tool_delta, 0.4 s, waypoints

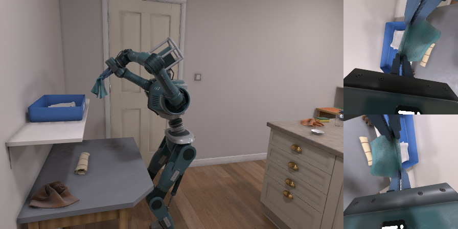R -432 136 1504, -66 62 -43, -60 -77 -19, 5. L -408 136 1416, -78 63 -3, 61 77 19, 7. Base. Camera 1426, 1 24 97, 100 -4 0

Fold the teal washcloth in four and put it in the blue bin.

R496565518488500498499 L492436516512498502498 B500500500
